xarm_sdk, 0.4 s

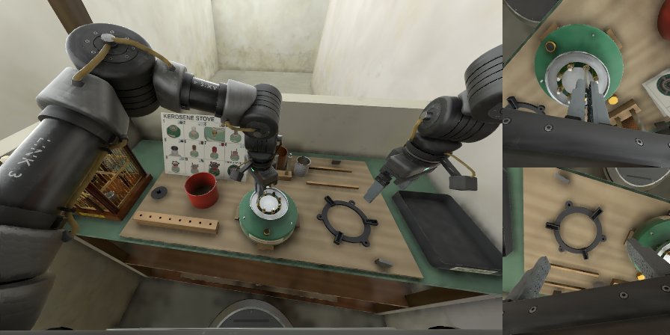R 398 -360 293, 1 0 -100, -34 94 -1, 110. L 464 -26 212, 0 0 -100, 87 49 0, 6. Base. Head 0 45. Camera 129 0 651, 71 0 -71, 0 -100 0
right.set_servo_cartesian([398.5, -359.9, 293.4, -179.7, 0.4, -159.9])
right.set_gripper_position(850)
left.set_servo_cartesian([463.6, -26.4, 212.0, 180.0, 0.2, 119.1])
left.set_gripper_position(43)
base.move(0.0, 0.0, 0.0)
head.move(-0.1, 45.2)

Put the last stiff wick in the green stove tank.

right.set_servo_cartesian([400.0, -360.1, 292.9, -179.7, 0.3, -159.9])
left.set_servo_cartesian([464.2, -26.7, 145.4, 180.1, 0.1, 119.0])
left.set_gripper_position(0)
